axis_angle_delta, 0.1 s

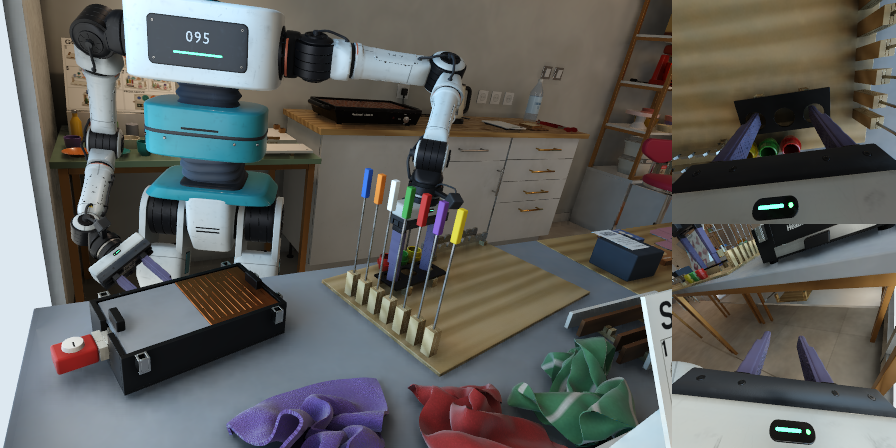R 298 -33 676, 42 82 -39, 71 -56 -43, 50. L 301 488 795, 0 1 -100, 57 -82 0, 90. Base. Camera 1137 244 1241, -92 8 -38, 4 99 11

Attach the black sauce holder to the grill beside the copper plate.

right position: 0.0 0.0 0.0
left rotation: -0.01 0.03 1.00 0.5; gripper: 5.0
